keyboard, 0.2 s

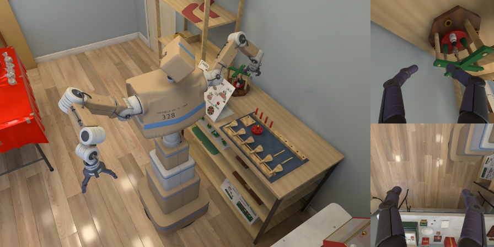R -371 1070 649, 0 100 0, 86 0 51, 126, tips 0 -74 146, 0 74 147. L 528 1192 1689, 15 82 55, -97 1 25, 60, tips 0 39 146, 0 -38 147. Base. Camera 1417, 1 72 70, 100 -2 0

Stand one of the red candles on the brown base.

L> d30 f6 s41 k2 e11 j1 x1
